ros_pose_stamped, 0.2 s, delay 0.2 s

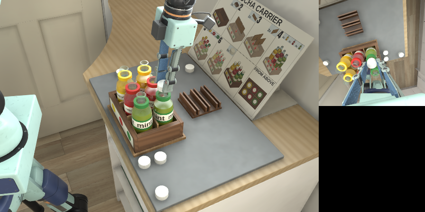R 451 101 214, -15 -4 -99, 31 -95 0, 32. Base. Camera 355 -557 738, 9 73 -68, 99 -12 0
pose: {position: {x: 0.4508, y: 0.1013, z: 0.2136}, orientation: {x: 0.984, y: 0.159, z: -0.077, w: 0.010}}
gripper: {position: 0.0324}
base: {forward: 0.0000, left: 0.0000, turn_left: 0.000}

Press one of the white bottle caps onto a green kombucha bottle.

pose: {position: {x: 0.4508, y: 0.1013, z: 0.2033}, orientation: {x: 0.984, y: 0.159, z: -0.077, w: 0.010}}
gripper: {position: 0.0203}
